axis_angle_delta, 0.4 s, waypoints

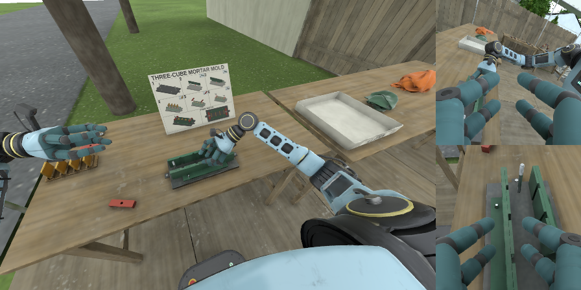R 472 -111 86, 4 74 -67, 100 -6 0, 30, tips 19 -23 131, 19 23 132, -19 23 131, -19 -23 131. L 467 156 303, -16 -99 -7, -92 12 37, 19, tips 19 17 131, 19 -17 131, -19 -17 131, -19 17 131. Base. Camera 126 -28 562, 62 -24 -75, -36 -93 0

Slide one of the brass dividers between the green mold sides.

right position: -0.1 -9.4 4.2; rotation: 0.02 -0.01 -1.00 28.5; gripper: 3.1; thumb: 0.0 0.0 0.0; index: 0.0 0.1 0.0; middle: 0.0 0.1 0.0; ring: 0.0 -0.1 0.0
left position: 0.0 0.0 0.0; rotation: 0.48 -0.86 0.14 0.1; gripper: 1.9; thumb: 0.0 -0.1 0.0; index: 0.0 0.0 0.0; middle: 0.0 0.0 0.0; ring: 0.0 0.0 0.0
base: 0.0 0.0 0.0
